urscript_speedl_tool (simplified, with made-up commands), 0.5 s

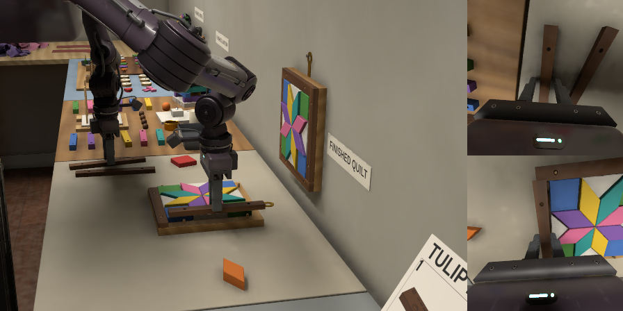R -35 536 1270, 0 100 0, -22 0 97, 21. L -341 579 1687, 1 100 0, 36 0 -93, 38. Base. Camera 600, 0 32 95, 100 -1 0

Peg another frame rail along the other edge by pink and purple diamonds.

right: speedl(in_tool([-0.002, 0.004, 0.027, 0.00, 0.00, 0.00]), a=5)
right: rq_move(223)
left: speedl(in_tool([0.000, 0.000, 0.002, 0.01, -0.01, 0.00]), a=5)
left: rq_move(222)
set_base([0.000, 0.000, 0.000])
